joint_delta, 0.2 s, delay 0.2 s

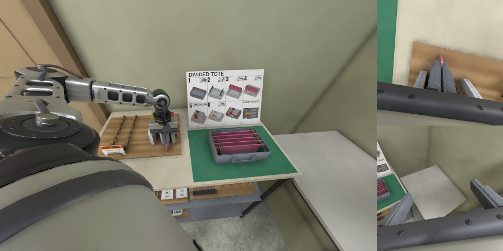R joints 19 110 36 116 -77 76 9, 377 -330 559, 87 4 -50, 27 -88 39, 110. L joints 56 86 -78 115 -92 74 -105, 305 370 57, -12 -12 -99, -73 68 1, 2. Torso joints 445. Base. Head 42 43. Camera 102 55 501, 55 49 -68, 67 -75 0

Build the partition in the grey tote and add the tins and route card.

L489511495559480488550498 B500500500 E499500
